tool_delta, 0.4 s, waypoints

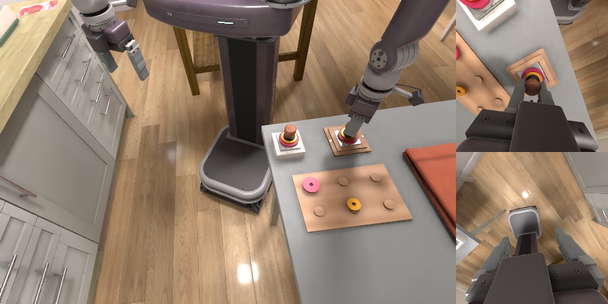R -299 373 530, 0 100 0, -91 0 41, 94. L 293 540 430, -2 100 0, 55 1 83, 29. Base. Camera 605, -8 82 56, 100 10 0

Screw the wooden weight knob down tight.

R500500500500500500500 L499498500502497491512 B500500500
